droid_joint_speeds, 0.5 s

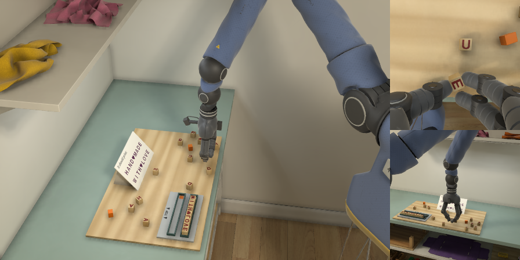R joints -4 129 -38 131 -37 6 -112, 380 -656 859, 0 -4 -100, -59 -81 3, 7, tips 0 -15 176, 15 18 178, -15 11 176. Torso joints 621. Base. Camera 1017 576 1920, -36 -74 -57, -90 43 1

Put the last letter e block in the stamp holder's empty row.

[-0.41, -0.05, 0.84, -0.02, -0.36, 0.12, 1.72, 1.00, 0.000, 0.000, 0.000, 0.000, 0.000, 0.000, 0.000, -0.003, 0.000, 0.000, 0.000, 0.000, 0.000]
